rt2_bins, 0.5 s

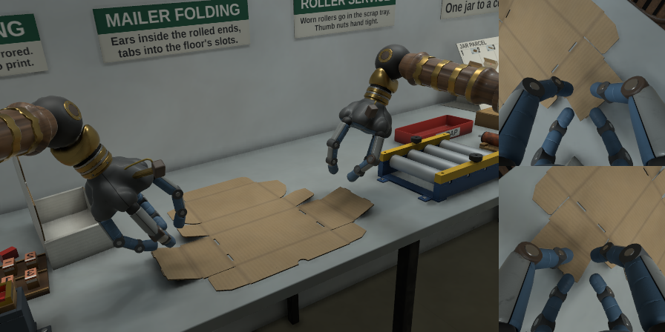R 612 -242 886, 0 52 -86, 100 0 0, 43, tips 0 -31 179, 31 0 179, 0 31 179, -31 0 179. L 591 221 887, 0 -48 -88, -100 5 -3, 43, tips 0 31 179, 31 0 179, 0 -31 179, -31 0 179. Base. Camera -94 362 1283, 83 -41 -38, -47 -88 -8

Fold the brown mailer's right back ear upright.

0 184 166 101 135 129 128 199 128 128 128 128 128 128 128 128 128 128 128 128 138 95 129 165 112 80 199 128 128 128 128 128 128 128 128 128 128 128 128 128 128 128
